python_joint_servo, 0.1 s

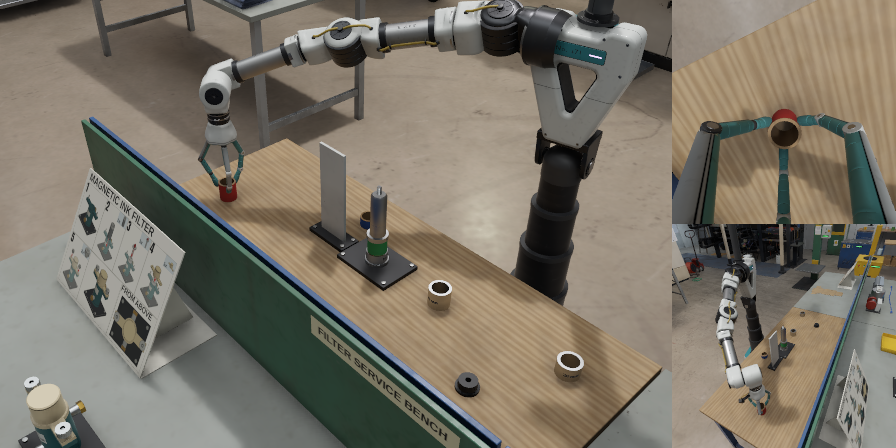R joints 66 70 -98 23 -64 70 13, 416 -799 867, 0 0 -100, -44 90 0, 43, tips 0 -27 199, 25 14 199, -25 14 199. Torso joints 450. Base. Camera 1524 459 1968, -63 -49 -60, -61 79 -1
arm.servo_j([1.150, 1.215, -1.709, 0.395, -1.119, 1.227, 0.231])
arm.gripper.move(0.043)
arm.move_thumb(0.000, -0.027, 0.199)
arm.move_index(0.025, 0.014, 0.199)
arm.move_middle(-0.025, 0.014, 0.199)
torso.move(0.450)
base.move(0.000, 0.000, 0.000)

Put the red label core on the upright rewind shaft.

arm.servo_j([1.182, 1.237, -1.714, 0.436, -1.146, 1.234, 0.255])
arm.gripper.move(0.027)
arm.move_thumb(0.000, -0.007, 0.193)
arm.move_index(-0.001, -0.001, 0.190)
arm.move_middle(0.001, 0.000, 0.190)
